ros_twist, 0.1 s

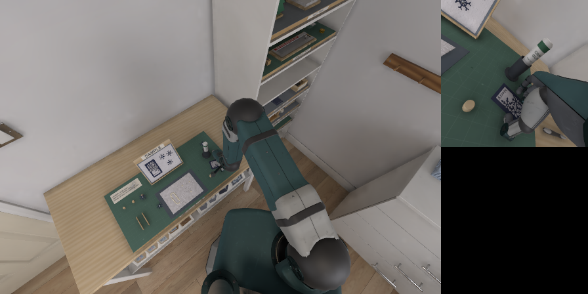R 437 317 22, 0 0 -100, 79 62 0, 33, tips 15 13 109, 16 80 110, 6 43 74. Base. Camera 5 190 971, 49 13 -86, 25 -97 0

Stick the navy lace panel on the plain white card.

twist: {linear: {x: 0.000, y: 0.000, z: 0.000}, angular: {x: 0.00, y: 0.00, z: 0.00}}
gripper: {position: 0.034}
thumb: {thumb_x: -0.001, thumb_y: 0.001, thumb_z: 0.009}
index: {index_x: -0.009, index_y: -0.004, index_z: 0.004}
middle: {middle_x: 0.000, middle_y: 0.000, middle_z: 0.000}
cmd_vel: {linear: {x: 0.000, y: 0.000}, angular: {z: 0.00}}
